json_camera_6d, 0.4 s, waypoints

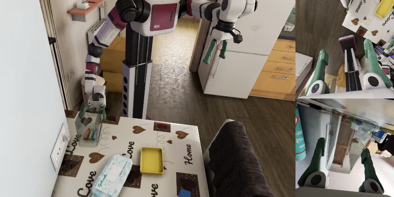R -272 85 947, 2 60 -80, 100 6 7, 100. L 287 -173 822, -9 79 60, -80 31 -52, 100. Camera 739, 9 -79 -60
{"right": {"position": [-0.272, 0.085, 0.947], "rotation": [-0.091, 0.794, 0.601, 0.996, 0.063, 0.067], "gripper": 0.100}, "left": {"position": [0.287, -0.173, 0.822], "rotation": [0.598, 0.529, -0.603, -0.797, 0.307, -0.521], "gripper": 0.100}}

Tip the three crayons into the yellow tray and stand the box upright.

{"right": {"position": [-0.272, 0.085, 0.948], "rotation": [-0.092, 0.792, 0.604, 0.996, 0.063, 0.069], "gripper": 0.087}, "left": {"position": [0.287, -0.173, 0.822], "rotation": [0.598, 0.528, -0.603, -0.797, 0.307, -0.521], "gripper": 0.100}}
